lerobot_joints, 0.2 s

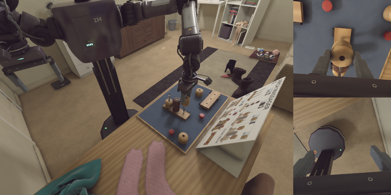R joints -12 133 37 127 -75 44 152, 367 -249 397, 0 0 -100, 0 -100 0, 110. L joints 105 52 -123 92 -69 9 -30, 503 316 154, 0 0 -100, 35 -94 0, 44. Torso joints 775. Base. Camera 901 -57 662, -68 26 -68, 43 90 -9
{"right_j1.pos": -11.7, "right_j2.pos": 132.9, "right_j3.pos": 36.7, "right_j4.pos": 126.9, "right_j5.pos": -74.7, "right_j6.pos": 43.8, "right_j7.pos": 152.0, "right_grip.pos": 100, "left_j1.pos": 105.4, "left_j2.pos": 51.6, "left_j3.pos": -123.0, "left_j4.pos": 92.5, "left_j5.pos": -68.7, "left_j6.pos": 8.5, "left_j7.pos": -29.7, "left_grip.pos": 40, "t1.pos": 774.6, "forward.pos": 0.0, "left.pos": 0.0, "turn_left.pos": 0.0}

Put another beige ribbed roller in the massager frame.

{"right_j1.pos": -11.7, "right_j2.pos": 133.0, "right_j3.pos": 36.7, "right_j4.pos": 126.9, "right_j5.pos": -74.7, "right_j6.pos": 43.8, "right_j7.pos": 151.9, "right_grip.pos": 100, "left_j1.pos": 105.2, "left_j2.pos": 51.6, "left_j3.pos": -123.1, "left_j4.pos": 92.3, "left_j5.pos": -68.6, "left_j6.pos": 8.5, "left_j7.pos": -29.8, "left_grip.pos": 31, "t1.pos": 774.6, "forward.pos": -0.1, "left.pos": 0.0, "turn_left.pos": 0.0}
